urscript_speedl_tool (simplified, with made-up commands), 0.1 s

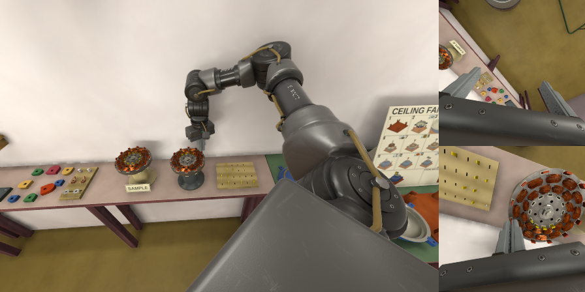R -80 515 538, -2 100 -2, -83 -3 -56, 2. L -554 194 110, 0 100 0, -69 0 -72, 110. Base. Head -46 43. Camera 692, 0 68 73, 100 0 0

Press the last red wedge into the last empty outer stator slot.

right: speedl(in_tool([-0.002, -0.007, 0.021, -0.12, 0.00, 0.01]), a=5)
right: rq_move(249)
left: speedl(in_tool([0.000, 0.000, 0.000, 0.00, 0.00, 0.00]), a=5)
left: rq_move(0)
set_base([0.000, 0.000, 0.00])
set_head([0.00, 0.00])
